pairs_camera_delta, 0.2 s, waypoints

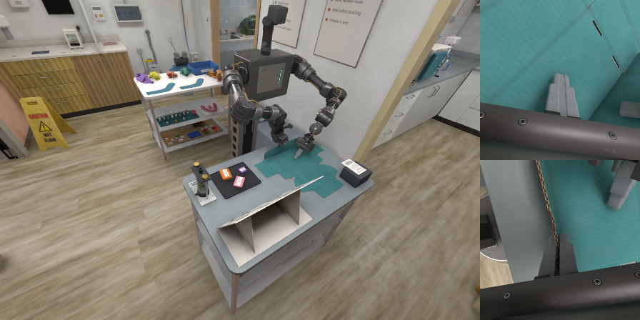R 270 -87 1307, 28 62 73, 55 52 -66, 3. L 360 -20 1289, -50 81 30, -85 -53 1, 0. Base. Camera 1659, 4 -75 -66

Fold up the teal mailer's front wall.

R: position x=+0 y=+1 z=+1 rotation rx=+0.0 ry=+0.4 rz=+0.4 grip=-2 | L: position x=+2 y=-16 z=-13 rotation rx=+0.4 ry=+0.1 rz=-0.1 grip=+40 | base forward=+0 left=+0 turn_left=+0.0
